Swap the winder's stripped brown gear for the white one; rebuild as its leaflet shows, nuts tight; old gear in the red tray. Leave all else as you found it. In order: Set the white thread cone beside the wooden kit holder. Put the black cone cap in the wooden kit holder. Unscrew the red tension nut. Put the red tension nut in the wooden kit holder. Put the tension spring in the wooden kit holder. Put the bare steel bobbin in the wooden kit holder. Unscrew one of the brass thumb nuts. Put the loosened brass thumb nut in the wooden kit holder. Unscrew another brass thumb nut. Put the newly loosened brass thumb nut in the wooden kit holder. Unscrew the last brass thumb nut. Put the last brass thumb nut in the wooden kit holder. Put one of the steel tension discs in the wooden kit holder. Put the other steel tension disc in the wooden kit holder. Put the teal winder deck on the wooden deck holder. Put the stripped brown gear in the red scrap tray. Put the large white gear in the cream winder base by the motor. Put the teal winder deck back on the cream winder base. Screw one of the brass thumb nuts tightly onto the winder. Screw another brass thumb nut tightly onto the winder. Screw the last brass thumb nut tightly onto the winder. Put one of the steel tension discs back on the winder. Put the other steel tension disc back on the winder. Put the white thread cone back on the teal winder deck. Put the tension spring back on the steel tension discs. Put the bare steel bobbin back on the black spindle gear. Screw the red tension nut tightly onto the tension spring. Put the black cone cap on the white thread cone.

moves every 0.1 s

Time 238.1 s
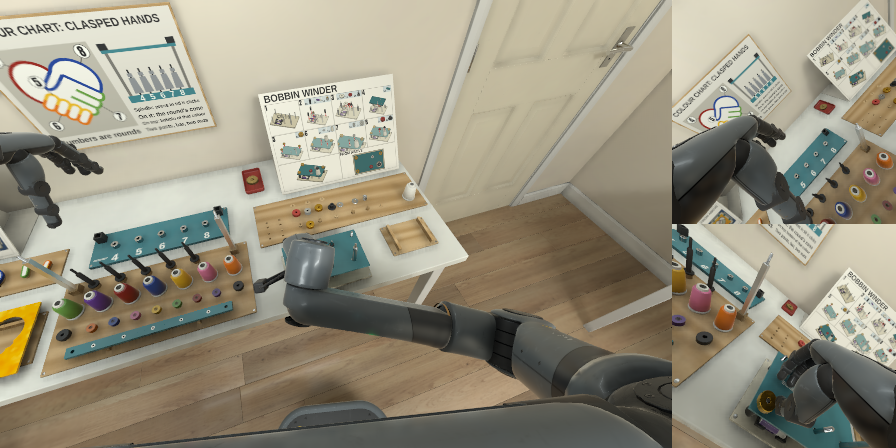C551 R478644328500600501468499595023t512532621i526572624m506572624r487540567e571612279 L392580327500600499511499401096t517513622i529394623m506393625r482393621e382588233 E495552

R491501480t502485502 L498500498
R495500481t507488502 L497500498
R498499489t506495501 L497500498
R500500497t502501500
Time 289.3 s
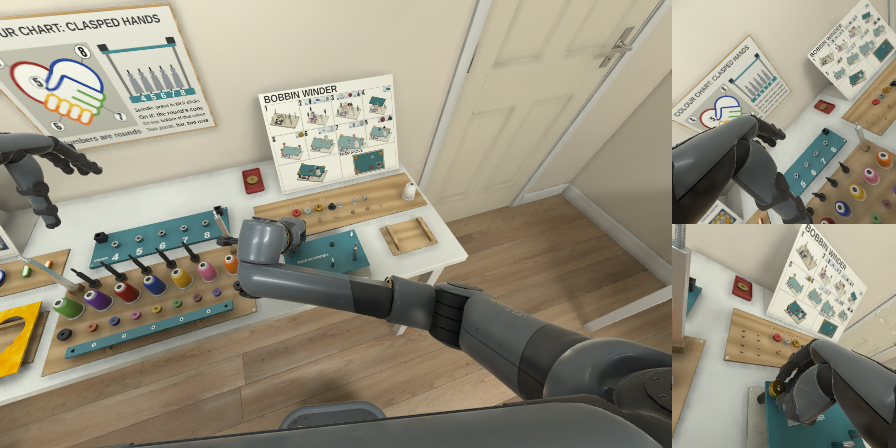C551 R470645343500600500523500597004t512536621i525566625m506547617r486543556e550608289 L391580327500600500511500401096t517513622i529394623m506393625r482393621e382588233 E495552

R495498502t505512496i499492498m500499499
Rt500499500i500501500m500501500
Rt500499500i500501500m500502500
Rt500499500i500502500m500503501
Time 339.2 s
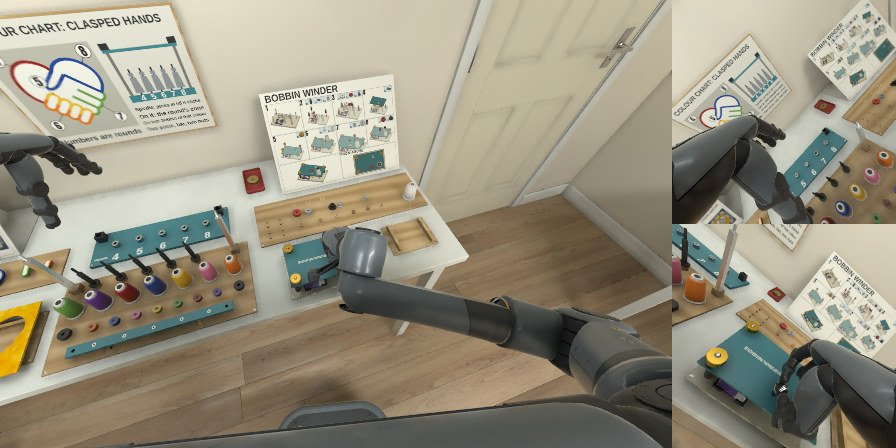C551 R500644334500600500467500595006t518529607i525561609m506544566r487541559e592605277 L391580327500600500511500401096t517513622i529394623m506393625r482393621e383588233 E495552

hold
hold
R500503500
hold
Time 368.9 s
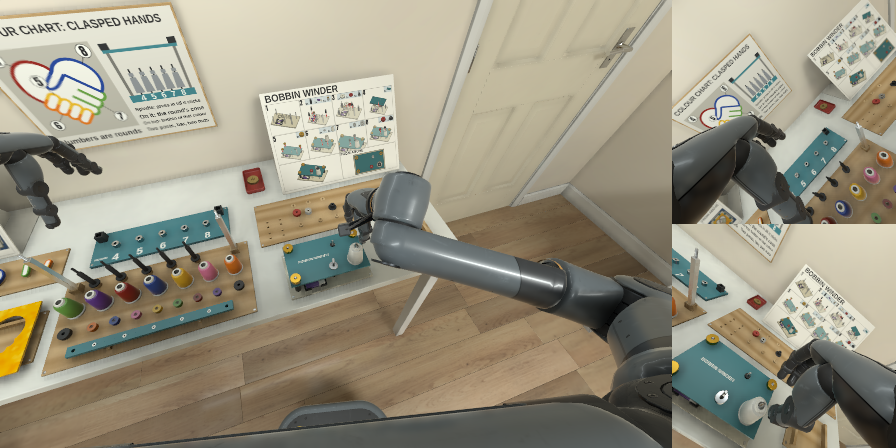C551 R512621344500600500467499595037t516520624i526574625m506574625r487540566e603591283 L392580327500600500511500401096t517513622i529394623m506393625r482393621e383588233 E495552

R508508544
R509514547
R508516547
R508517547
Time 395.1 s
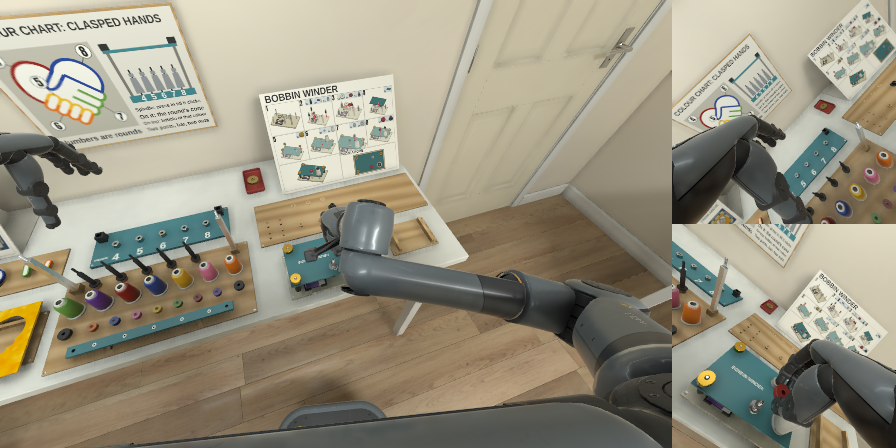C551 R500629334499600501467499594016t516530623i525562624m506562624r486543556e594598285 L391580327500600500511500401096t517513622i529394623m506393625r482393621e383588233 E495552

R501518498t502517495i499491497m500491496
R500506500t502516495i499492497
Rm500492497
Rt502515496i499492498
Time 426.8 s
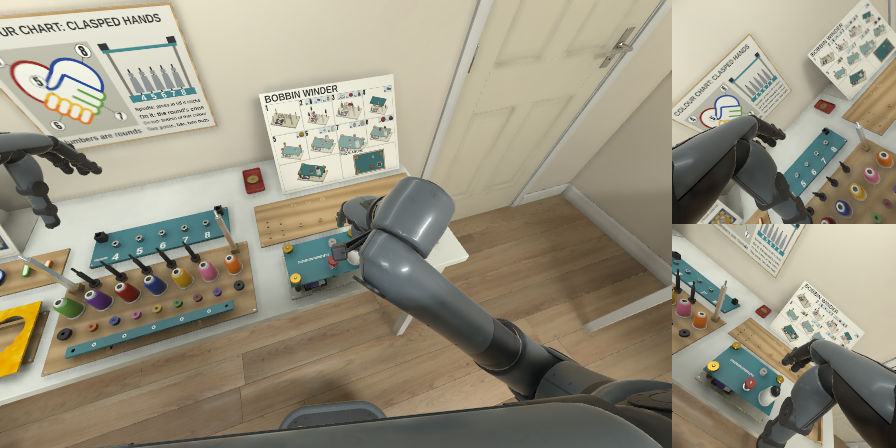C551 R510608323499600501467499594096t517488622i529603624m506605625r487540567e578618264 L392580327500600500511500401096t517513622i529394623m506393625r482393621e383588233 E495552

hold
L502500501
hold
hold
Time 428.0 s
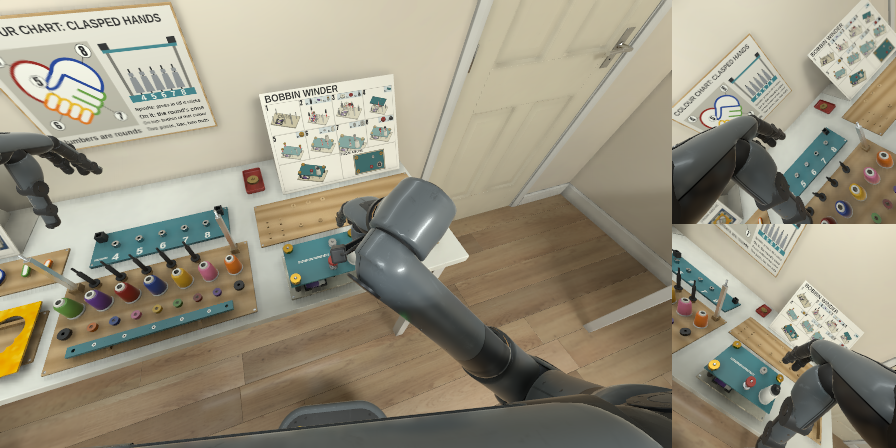C551 R510608323500600501467499594096t517487622i529606623m506607625r487540567e576619263 L392580327500600500511500401096t517513622i529394623m506393625r482393621e383588233 E495552

hold
hold
hold
hold
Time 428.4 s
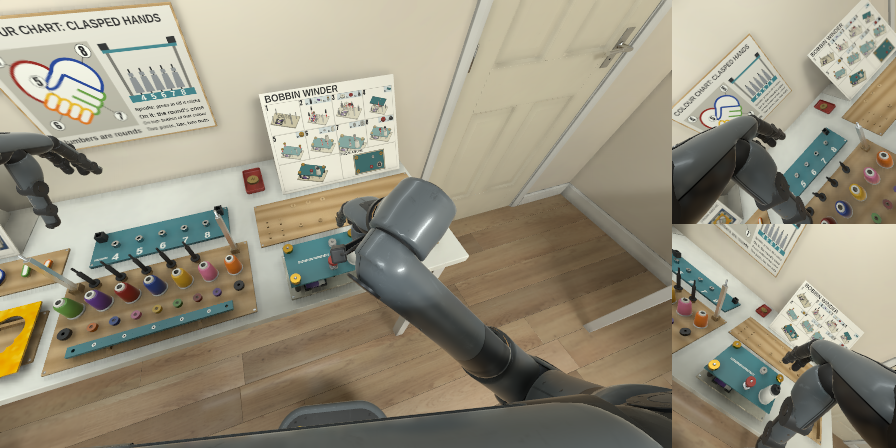C551 R510608323500600501467499594096t517487622i529606623m506607625r487540567e576619263 L392580327500600500511500401096t517513622i529394623m506393625r482393621e383588233 E495552

done
